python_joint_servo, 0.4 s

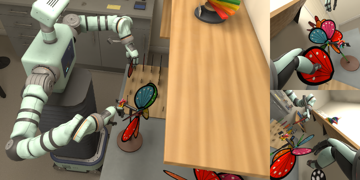R joints 5 83 31 103 146 -79 -21, 415 -392 1247, 41 25 -88, 48 76 44, 26, tips 13 20 104, 20 59 106, 5 58 105. L joints 86 35 -43 108 102 -106 76, 438 -37 1218, 3 -7 -100, -74 67 -7, 0, tips 19 -36 103, 20 -46 106, 5 -40 103. Torso joints 312. Base. Camera 507 -881 1994, -4 66 -75, 99 10 3
right.servo_j([0.081, 1.454, 0.537, 1.799, 2.548, -1.378, -0.370])
right.gripper.move(0.026)
right.move_thumb(0.013, 0.020, 0.104)
right.move_index(0.020, 0.059, 0.106)
right.move_middle(0.005, 0.058, 0.105)
left.servo_j([1.502, 0.606, -0.746, 1.879, 1.787, -1.842, 1.328])
left.gripper.move(0.000)
left.move_thumb(0.019, -0.036, 0.103)
left.move_index(0.020, -0.046, 0.106)
left.move_middle(0.005, -0.040, 0.103)
torso.move(0.312)
base.move(0.000, 0.000, 0.000)

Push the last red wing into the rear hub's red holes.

right.servo_j([0.080, 1.450, 0.534, 1.801, 2.544, -1.375, -0.373])
right.move_index(0.020, 0.058, 0.105)
left.servo_j([1.614, 0.365, -0.730, 1.651, 1.762, -1.786, 1.148])
left.move_thumb(0.022, -0.080, 0.064)
left.move_index(0.012, -0.015, 0.085)
left.move_middle(0.002, -0.020, 0.087)
torso.move(0.314)
